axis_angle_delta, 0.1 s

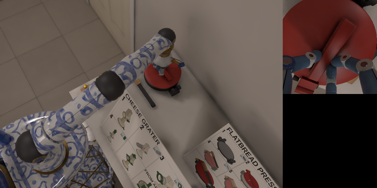R 675 78 83, 1 -2 -100, -100 5 -1, 14, tips 0 -24 146, 7 7 143, -7 7 142. Base. Camera 251 -328 1162, 23 30 -92, 83 -56 3

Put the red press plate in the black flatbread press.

position: 0.0 0.0 0.0; rotation: 0.48 0.88 0.00 0.5; gripper: 0.0; thumb: 0.0 3.2 -2.0; index: -0.1 -2.1 -0.7; middle: 0.1 -2.1 -0.7
base: 0.0 0.0 0.0
